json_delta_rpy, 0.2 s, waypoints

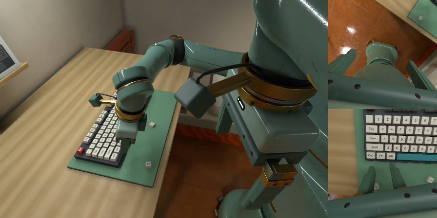R 603 -130 72, 19 -2 -98, -4 -100 1, 31. L 411 76 293, 0 0 -100, 0 -100 0, 110. Base. Camera 533 227 537, -8 -72 -69, -100 8 3

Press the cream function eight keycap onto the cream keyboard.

{"right": {"position": {"x": -42.2, "y": 29.0, "z": -10.7}, "rotation": {"roll": 0.4, "pitch": 0.3, "yaw": 5.5}}, "left": {"position": {"x": -0.1, "y": -0.1, "z": 0.0}, "rotation": {"roll": 0.0, "pitch": -0.1, "yaw": 0.0}}, "base": {"forward": -0.1, "left": 0.0, "turn_left": 0.0}}
